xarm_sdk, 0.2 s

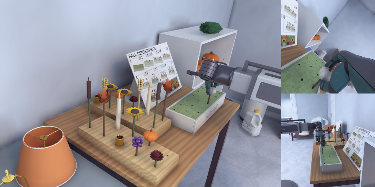R 477 -387 147, -14 -35 -93, -35 -85 38, 40, tips 15 17 122, 24 72 123, 6 72 123, -8 30 71, -17 31 63. Base. Camera 647 707 579, 14 -89 -42, -98 -20 9
arm.set_servo_cartesian([476.8, -387.2, 146.8, 157.8, -0.4, -22.4])
arm.set_gripper_position(368)
arm.move_thumb(15.4, 16.8, 121.9)
arm.move_index(23.7, 71.9, 123.2)
arm.move_middle(5.9, 72.5, 122.9)
arm.move_ring(-8.1, 29.5, 70.7)
arm.move_little(-17.3, 30.7, 63.2)
base.move(0.0, 0.0, 0.0)

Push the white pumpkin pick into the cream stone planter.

arm.set_servo_cartesian([476.5, -387.5, 144.9, 157.8, -0.4, -22.4])
arm.set_gripper_position(235)
arm.move_thumb(15.4, 22.9, 121.3)
arm.move_index(23.5, 69.9, 123.0)
arm.move_middle(5.9, 68.8, 121.9)
arm.move_ring(-8.4, 29.4, 70.0)
arm.move_little(-16.5, 30.8, 63.6)
